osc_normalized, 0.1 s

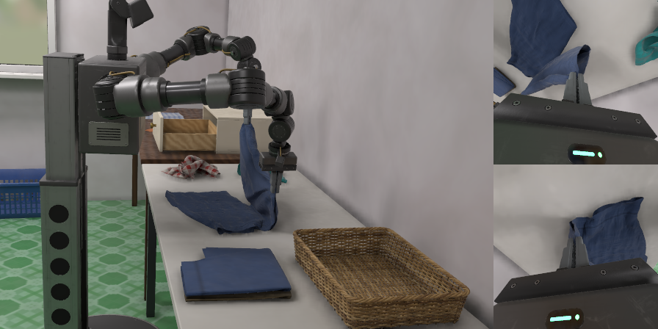R 564 -149 153, 0 16 -99, -99 -10 -2, 3. L 517 289 291, 1 -20 -98, 70 70 -14, 2. Base. Camera 246 -1867 666, 12 96 -24, 99 -11 6

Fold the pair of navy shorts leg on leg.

[0.020, 0.002, 0.004, 0.002, 0.016, 0.000, 0.93, 0.018, 0.000, 0.010, -0.008, 0.001, 0.044, 0.96, 0.000, 0.000, 0.000]
